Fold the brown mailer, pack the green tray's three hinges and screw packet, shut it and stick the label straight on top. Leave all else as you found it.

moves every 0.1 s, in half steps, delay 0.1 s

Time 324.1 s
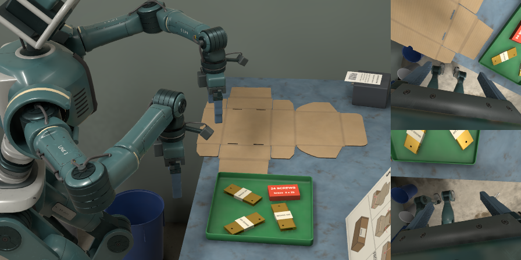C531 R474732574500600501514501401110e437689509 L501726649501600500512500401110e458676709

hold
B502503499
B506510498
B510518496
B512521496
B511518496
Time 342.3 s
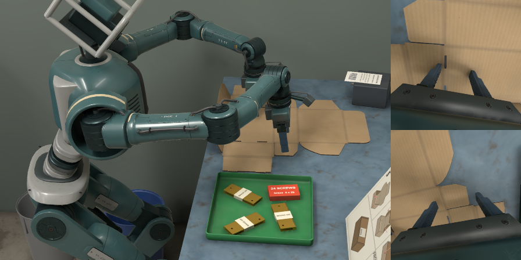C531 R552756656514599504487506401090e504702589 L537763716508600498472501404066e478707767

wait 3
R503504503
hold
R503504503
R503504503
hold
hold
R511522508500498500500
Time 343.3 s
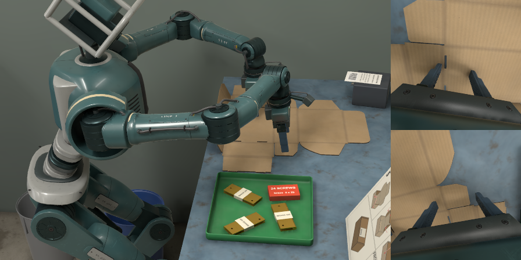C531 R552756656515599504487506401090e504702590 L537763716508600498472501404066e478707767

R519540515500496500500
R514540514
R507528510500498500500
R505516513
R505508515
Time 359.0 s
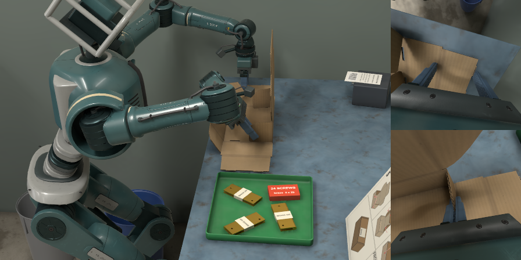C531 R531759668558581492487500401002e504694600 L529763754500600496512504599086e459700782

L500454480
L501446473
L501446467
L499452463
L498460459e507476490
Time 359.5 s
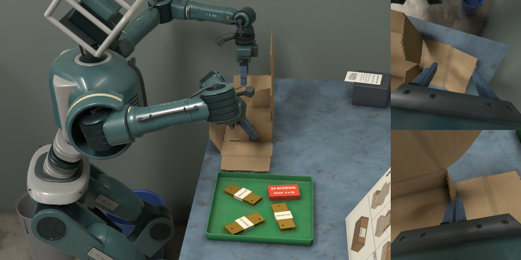C531 R531759668558581493487500401002e504694600 L528750749500600495513505599084e459696782

L496468460
L498478465
L503506508
L510536556496500502500
L511564572480500503500
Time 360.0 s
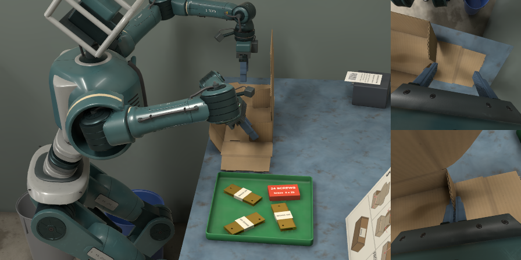C531 R531759668558581493487500401002e504694600 L528746745500600494513506599084e461693780

L510576559468500505500
L506556534466500504500
L505528513473500502500
L503508500486500500500
hold
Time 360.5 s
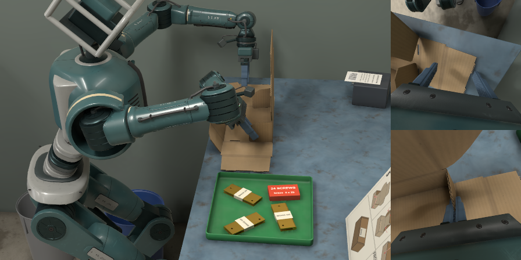C531 R531759668558581493487500401002e504694600 L529759756497595470512530594084e457702784

hold
hold
L502514504528500499500
L500526508552498495500
L501528501539498494500
L501528496
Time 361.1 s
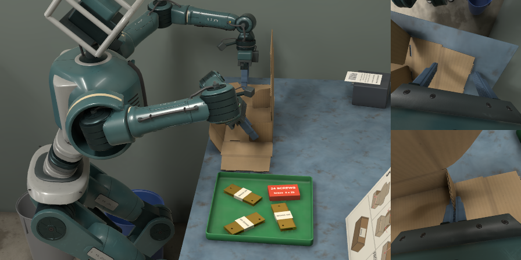C531 R531759668558581493487500401002e504694600 L529761756499599488512512598084e458701783

L501520487501500501500
L500508480e504492496
L498498479
L500484486
L500466489
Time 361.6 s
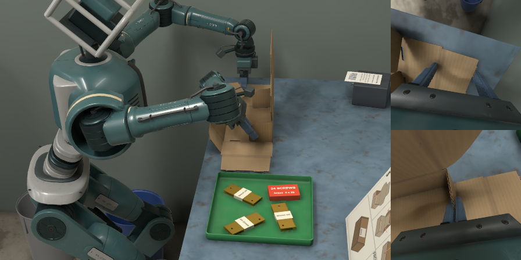C531 R531759668558581493487500401002e504694600 L528763754500600496512504599085e459700782

L500454486
L500450480
L499448475
L499452466
L498460459
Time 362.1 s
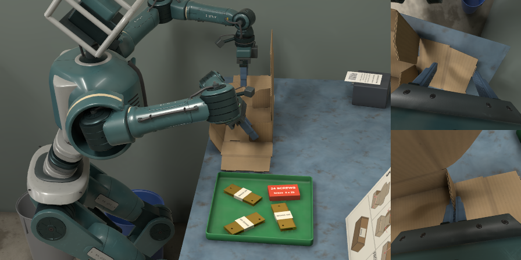C531 R531759668558581493487500401002e504694600 L528752751500600495512505599085e459696782

L496468455
L498480462
L503506506499502501500
L510534554496502502500
L511562572480500503500
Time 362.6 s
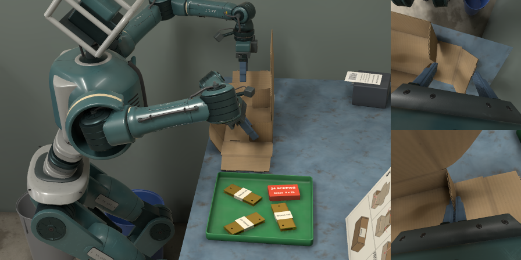C531 R531759668558581493487500401002e504694600 L527745744500600495512505599084e461693780

L510574559465500505500
L506556534463500504500
L503528511473500502500
L503508500487500502500
hold
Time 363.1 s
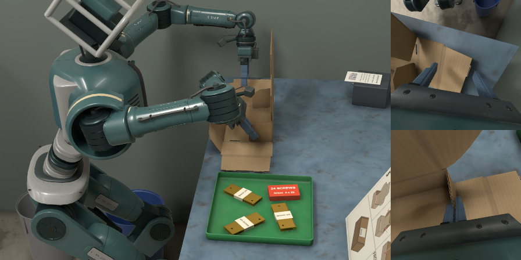C531 R531759668558581493487500401002e504694600 L529758757496596471512529595084e457703784

L503502500500500500500
hold
hold
hold
R500516500502498516500 L494494483487500502500e494496503
R504506501502500524500 L486484462475500503500
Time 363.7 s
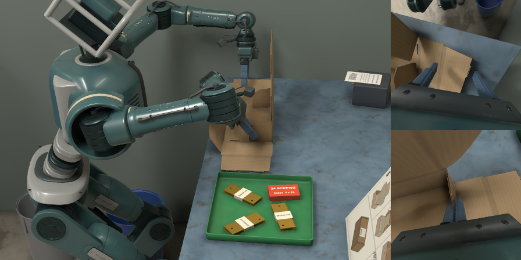C531 R531759668558581493487500401002e504694600 L529759756496595469512532594084e457703784

R506504500503500523500 L485478452465500505500
R503508500 L486476451459500505500
L489476448466500501500
L490476449481502493508
L489470456501506484500
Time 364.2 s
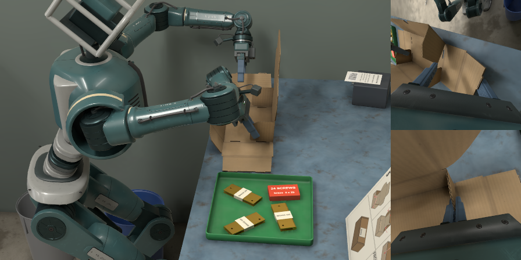C531 R532758668550586494487500401002e504694598 L525752743495581442511558581084e454705786

L487462465516514474515
L477464467527532460500
L468472467533552446508
L464484465537568438500
L465494467541576440500e468492511
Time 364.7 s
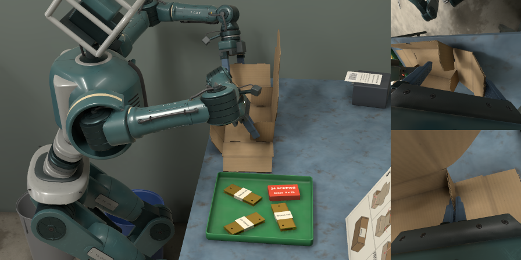C531 R532758668550587494487501401002e504694597 L519744734511591459552530580108e447702789

L470502471543580447500e476492508
L477508475546580452500
L487512479549578461500
L497512483549574466475
L511510486540562469500
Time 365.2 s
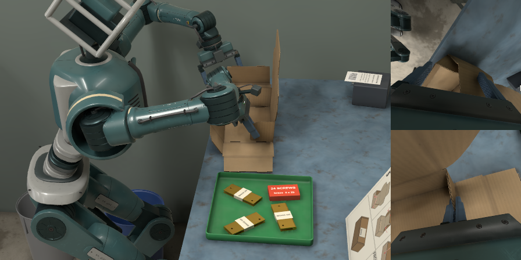C531 R532758668550586494487500401002e504694598 L513744727534593483593470522107e442701790

L522506485529544473463
L527508487515522487500
L522506488506508500468
L517504488
L514508486
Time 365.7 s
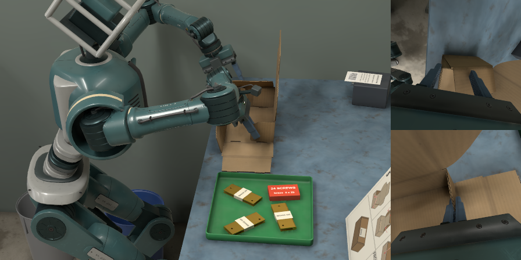C531 R532758668550586493486500401002e504694598 L517744723543590490589456488063e447700788

hold
hold
hold
L504512484495500514495
L505518474493502527500e539486479
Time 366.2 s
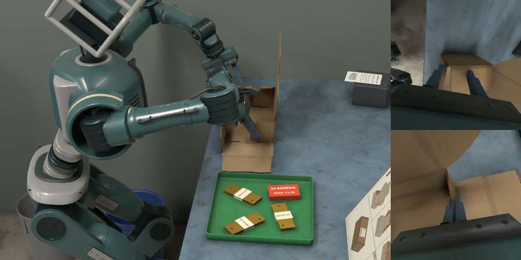C531 R532758668550586493486500401002e504694598 L518745722542590490589457488053e450699787

L504520479493510524500
L501516496495522517506
L502518510507546510500
L503514520521570504500
L508510521517588500497
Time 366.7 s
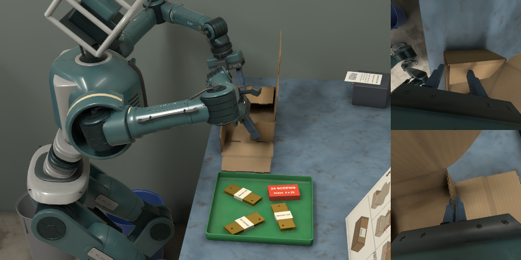C531 R532758668550586493487500401002e504694598 L519748720526596485589471464055e455698785

L512506520503598500480
L517504514491602497500e496512504
L521502504484604493479
L521500498486604495500
L515500490490598496500
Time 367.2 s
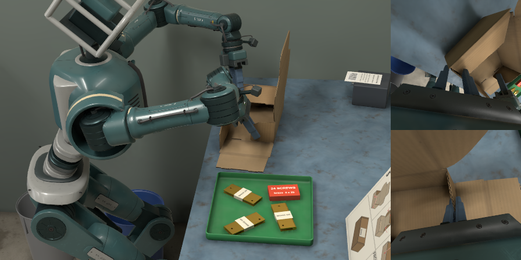C531 R532759667550586493486500401002e504694597 L522748725509594468525467409032e455701785

L512516484505566480497
L511536480520534461504
L517556480531516447500
L526574478540510444506
L529580484536506451500
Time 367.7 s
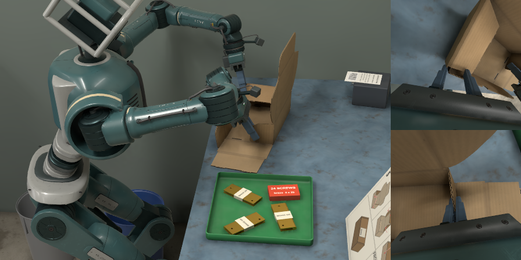C531 R532759666550586491483499402003e504694598 L527749724525595480492481402041e457702784

R506506503499500501500 L506506503497500503500
L502506504493504513500
hold
R499504501
hold
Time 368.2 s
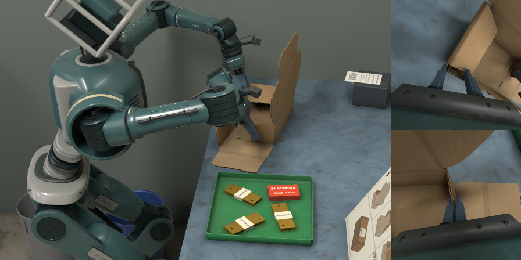C531 R532759665550586490481500402002e504694597 L529749724533593486494487401041e457702784

hold
R499518504494498494500 L501510499
R496536504491496483500 L501510501500504500505
R496538504491496486500 L500510503
R494538503 L502510504499504501507
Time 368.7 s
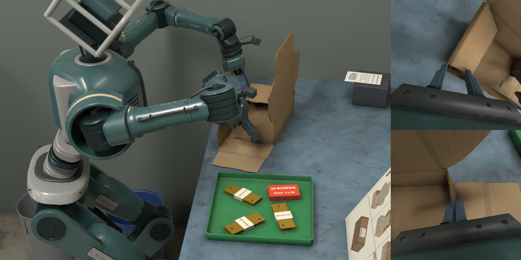C531 R532760666558581488481499402003e504694600 L529749724533593486493488401046e457702784

L500510506
L502508507499500501505
L504508510502504504500
L506506508504512507504
L507506507506524511500
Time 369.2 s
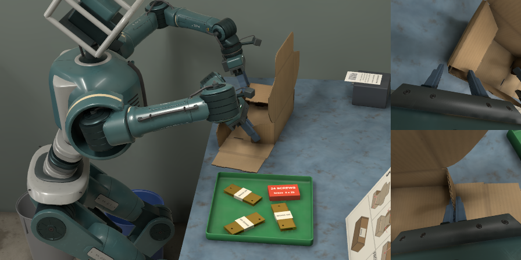C531 R533760666559579487480499402002e504694601 L529750725531594485489487401060e456702784

R494538503 L510506504506536514500
L510506501506538517500
L510504498507534515495
L507504498506522511500
L504504498503508506494
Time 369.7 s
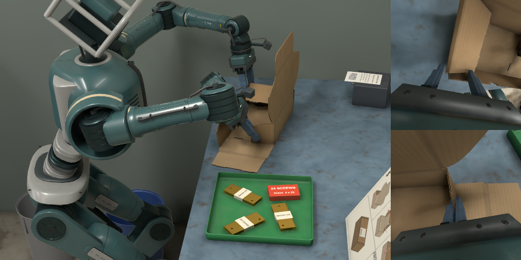C531 R533760666560579487480499402002e504694601 L531750725515597482461490409056e463702780

L501504499
L501504499500498500493
hold
hold
L500502494
hold
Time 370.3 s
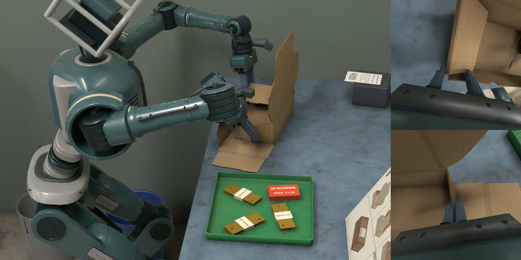C531 R533760666560579487480499402002e504694601 L531750724514598483460490409045e464702780

hold
L506510494503500500500
L513518493504498498496
L525524491506498497500
L534526485506498494495
L538526486504498493500
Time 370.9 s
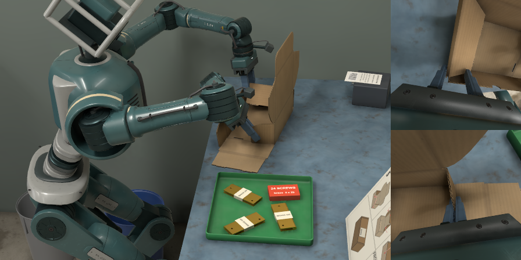C531 R533760666560579487480499402002e504694601 L532751724516598487460495408042e466702778

L536524485504498493500
L529518487501498493500e515498487
L521512490
L513508493497500497500
hold
